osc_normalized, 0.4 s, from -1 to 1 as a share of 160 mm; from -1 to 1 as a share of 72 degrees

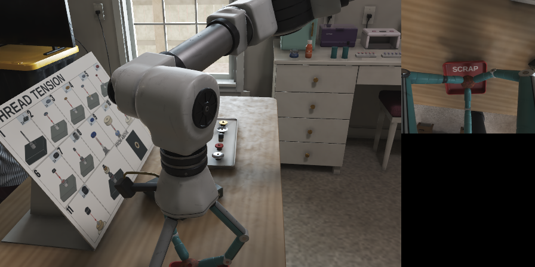R 457 205 42, 0 0 -100, -21 -98 0, 24, tips 0 -18 166, 17 9 167, -16 8 167. Base. Camera 300 582 494, 30 -84 -45, -95 -32 -3

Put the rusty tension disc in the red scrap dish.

[-0.005, 0.014, -0.083, 0.002, 0.006, 0.016, 0.90, 0.000, 0.000, 0.000, 0.000, 0.000, 0.000, 0.000, 0.000, 0.000, 0.000, 0.000, 0.000]
